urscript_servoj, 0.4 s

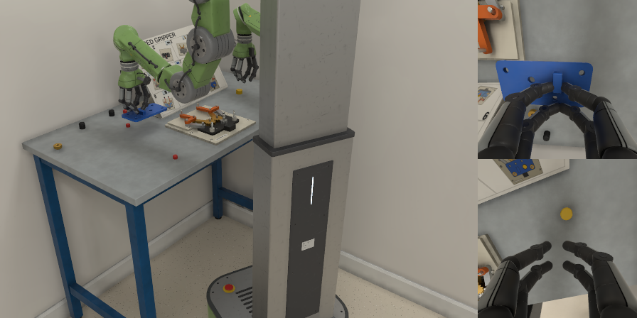R joints -6 0 57 41 139 122 -137, 548 -149 92, -1 1 -100, 20 -98 -1, 16, tips 19 -16 147, 18 16 146, -18 16 146, -18 -16 147. L joints 23 -1 21 94 122 149 32, 442 338 91, 3 -4 -100, -42 91 -5, 7, tips 19 11 145, 18 -12 146, -18 -1 143, -18 9 144. Torso joints 830. Base. Camera -1185 742 776, 79 -39 -48, -45 -89 -1
servoj([-0.0988, 0.0060, 0.9958, 0.7093, 2.4185, 2.1211, -2.3973]) # right
rq_move(222) # right
set_thumb([0.019, -0.016, 0.147]) # right
set_index([0.018, 0.016, 0.146]) # right
set_middle([-0.018, 0.016, 0.146]) # right
set_ring([-0.018, -0.016, 0.147]) # right
servoj([0.4024, -0.0151, 0.3656, 1.6376, 2.1253, 2.6050, 0.5568]) # left
rq_move(240) # left
set_thumb([0.019, 0.011, 0.145]) # left
set_index([0.018, -0.012, 0.146]) # left
set_middle([-0.018, -0.001, 0.143]) # left
set_ring([-0.018, 0.009, 0.144]) # left
set_torso([0.830])
set_base([0.000, 0.000, 0.0000])

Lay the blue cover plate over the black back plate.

servoj([-0.0985, 0.0047, 0.9963, 0.7107, 2.4194, 2.1206, -2.3971]) # right
set_index([0.018, 0.017, 0.146]) # right
set_ring([-0.018, -0.017, 0.147]) # right
servoj([0.0879, -0.1552, 0.3496, 1.8267, 2.1019, 2.6411, 0.8363]) # left
rq_move(255) # left
set_thumb([0.019, -0.014, 0.131]) # left
set_index([0.018, 0.024, 0.123]) # left
set_middle([-0.018, 0.028, 0.122]) # left
set_ring([-0.018, -0.023, 0.123]) # left
set_base([0.000, 0.000, 0.0003])
